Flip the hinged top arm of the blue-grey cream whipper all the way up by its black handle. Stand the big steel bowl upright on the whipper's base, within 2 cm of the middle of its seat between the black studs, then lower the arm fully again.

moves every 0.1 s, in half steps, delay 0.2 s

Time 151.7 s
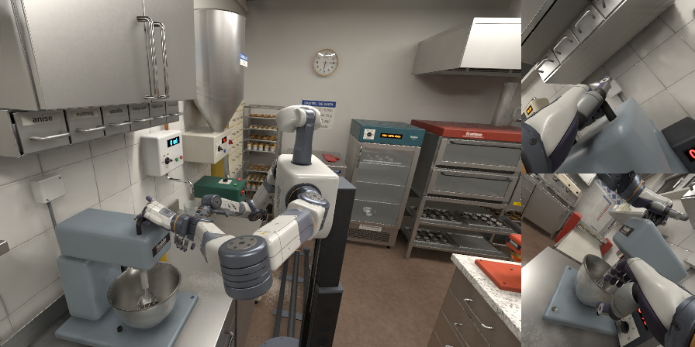C519 R433654465478587456470451418045t515516624i521576625m504577625r487577622l473579609e496660563 L404607433417554515552584488000t557401578i522458557m505456552r488457550l472460562e496580352

Lt506503501
L512512496i501500500m500500501r500501499l500499501
L510504497t502501500i500497513m500500517r501501515l500497505
L508500497t502501500i500491524m500494529r501496526l499490514
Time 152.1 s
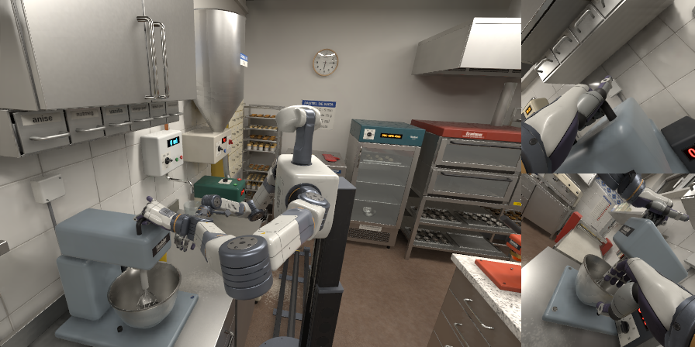C519 R433654465478587456470451418045t515516624i521576625m504577625r487577622l473579609e496660563 L404607433417554515553584488000t562403579i522458557m505456553r488457551l472460562e497580352

L505498498i500474539m500470549r499474546l498484521
Li500473530m500464539r499473536l498484517
Li500482516m500475520r499479519l499487510
Li501491504m500492503r500492504l499493504
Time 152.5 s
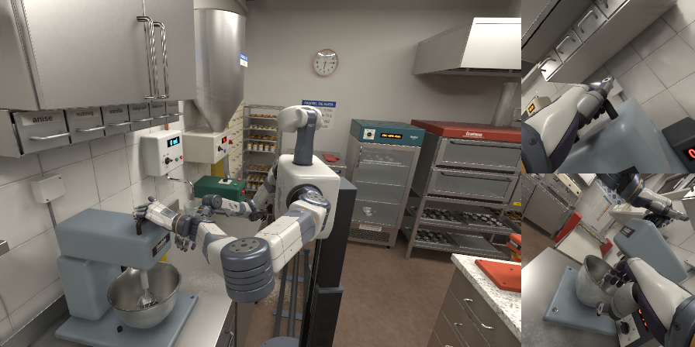C519 R433654465478587456470451418045t515516624i521576625m504577625r487577622l473579609e496660563 L405607433417553516552585490000t564404579i522433599m505428606r488436599l470443584e497581352

Li500498500m500501499l499498501
R505496504 L503494499i501489505m500491505r499489505l498493504
R507492514e510502508 L503482499
R512486529 L505464498r499492504l499494503
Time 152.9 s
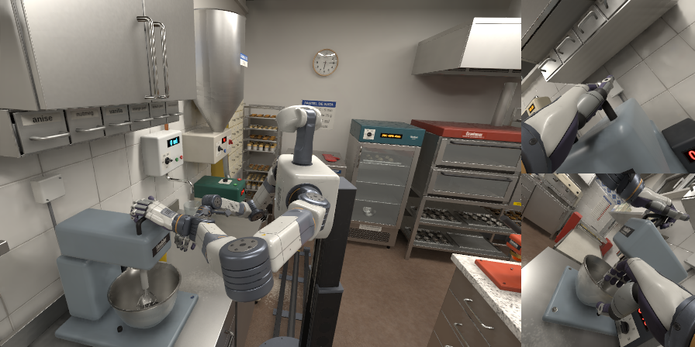C519 R434653465478587456470451418045t515516624i521576625m504577625r487577622l473579609e496660563 L405606433416553516552585491000t564404579i523424603m505421609r487427604l468435589e496581352

R518480542 L512448498e515470495
R523472550 L527434498e529462486
R527470556 L543426494e542464482
R528472554 L556422490e552470478
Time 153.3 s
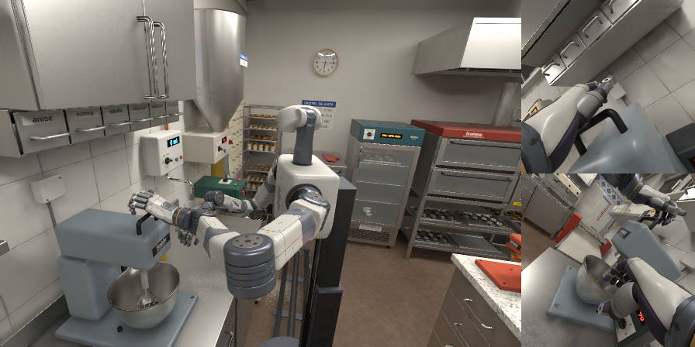C519 R436649472478587456470451418045t515516624i521576625m504577625r487577622l473579609e499658569 L407597432416553516552585491000t564404579i523420605m505416611r486422606l468432591e500576351

R523474546 L561420488e556470479
R516480535 L556430490
R510488523 L542448491
R505494515 L524470494
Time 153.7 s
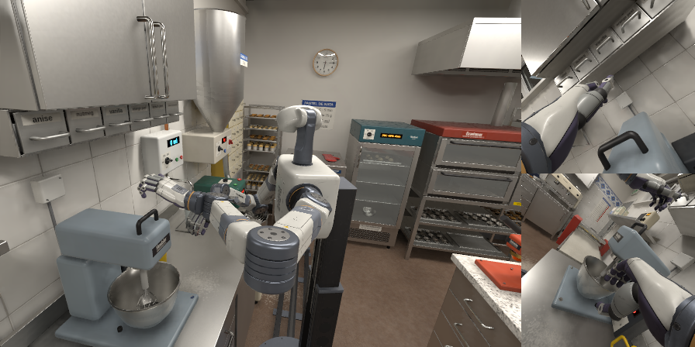C519 R441644482477587456470451418045t515516624i521576625m504577625r487577622l473579609e502655577 L419582430416553516552585491000t564404579i523420605m505416611r486422606l468432591e510570347

L510488497
R499500502
hold
hold
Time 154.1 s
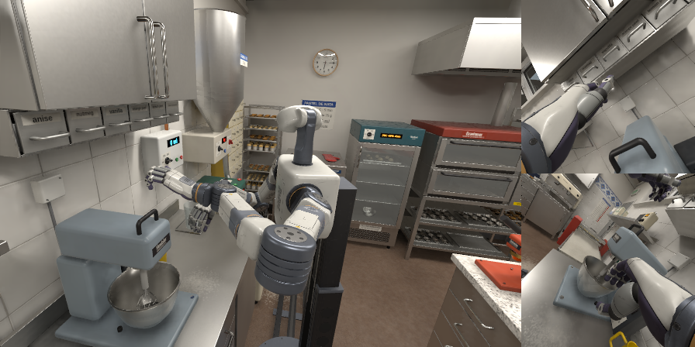C519 R442644484478587456470451418045t515516624i521576625m504577625r487577622l473579609e503654579 L422578430417553516552585490000t564404579i523420605m505416611r486422606l468432591e513569345

hold
hold
R503500499
R505498498
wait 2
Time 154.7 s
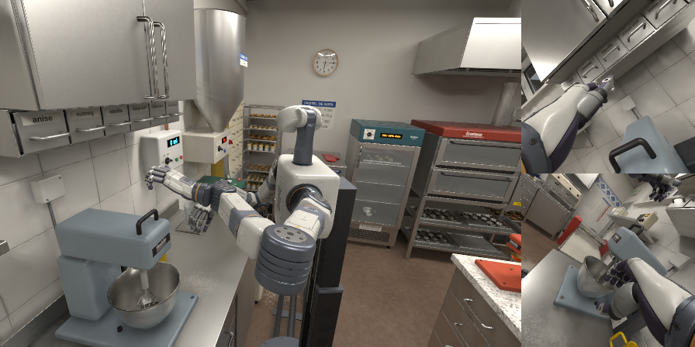C519 R442643483478587456470451418045t515516624i521576625m504577625r487577622l473579609e503654579 L422578430417553516552585491000t564404579i523420605m505416611r486422606l468432591e513570345

hold
hold
hold
hold
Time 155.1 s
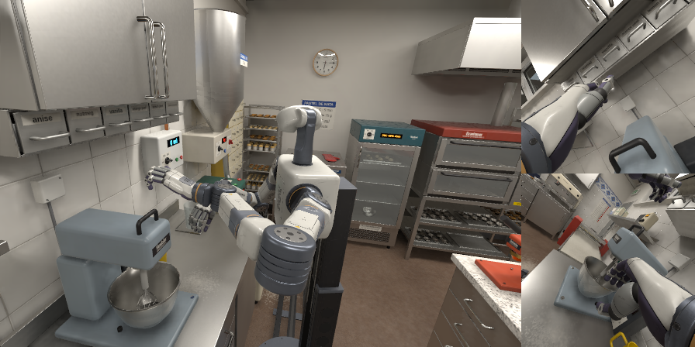C519 R443643483478587456470451418045t515516624i521576625m504577625r487577622l473579609e503655579 L422578430417553516552585491000t564404579i523420605m505416611r486422606l468432591e513570345

hold
hold
hold
hold
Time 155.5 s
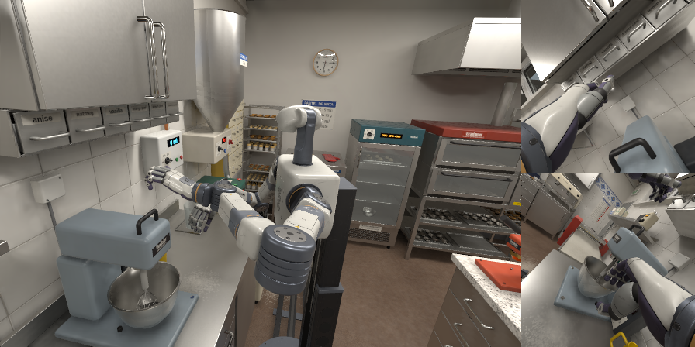C519 R442643483478587456470451418045t515516624i521576625m504577625r487577622l473579609e503655579 L422578430417553516552585491000t564404579i523420605m505416611r486422606l468432591e513570345

done
